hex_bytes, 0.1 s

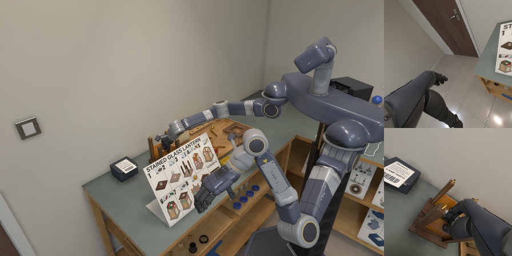R -180 823 1194, -1 100 5, -55 -5 83, 0, tips 15 41 125, 24 54 126, 7 55 125, -10 43 56, -22 42 51. L 48 600 582, 0 100 0, 97 0 26, 96, tips 15 12 123, 21 -106 124, 4 -106 125, -13 -107 122, -28 -104 102. Base. Camera 963, -2 49 87, 100 4 0

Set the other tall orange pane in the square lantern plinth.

8057FC851800800800FFF800800800800800800800800800800800800800800800800800800800800800000800800800800800800800800800800800800800800800800800800
